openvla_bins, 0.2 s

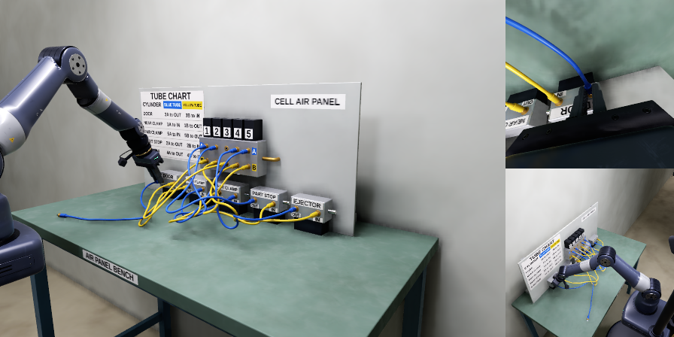R -360 42 1409, 28 80 53, -80 -11 59, 12. Base. Camera 390, -1 -98 -20

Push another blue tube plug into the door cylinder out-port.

128 128 128 128 128 128 0 128 128 128
